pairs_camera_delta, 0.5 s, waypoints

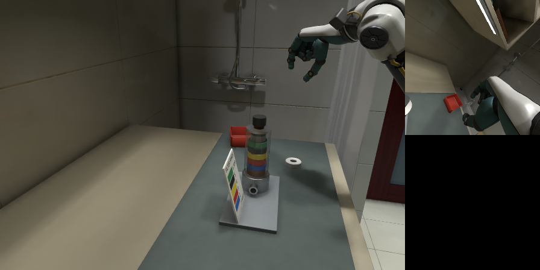R 235 -158 718, -19 71 67, -51 -66 55, 23, tips 15 19 124, 16 72 125, 6 43 74, -10 41 66, -21 39 60. Base. Camera 410, -1 -93 -37

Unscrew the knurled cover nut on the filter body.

position x=-42 y=+6 z=-25 rotation rx=-11.1 ry=+16.1 rz=+8.2 grip=+3 thumb thumb_x=+0 thumb_y=-1 thumb_z=+0 index index_x=-1 index_y=+4 index_z=+0 middle middle_x=+0 middle_y=+0 middle_z=+1 ring ring_x=+0 ring_y=-1 ring_z=+1 little little_x=+0 little_y=+0 little_z=+1 | base forward=+0 left=+0 turn_left=+0.0
